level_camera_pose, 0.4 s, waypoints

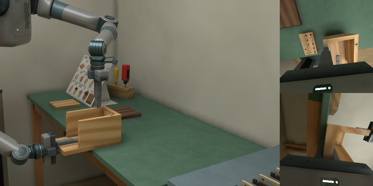R -250 590 1392, 85 0 53, 0 -100 0, 18. L -185 440 1517, 0 100 0, 54 0 -84, 0. Base. Camera 599, 1 25 97, 100 -3 0
R438648598585500553500400500018 L454610629500600500554500416000 B500500500

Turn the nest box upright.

R438647598585498553498400499000 L453603631500600500554500416000
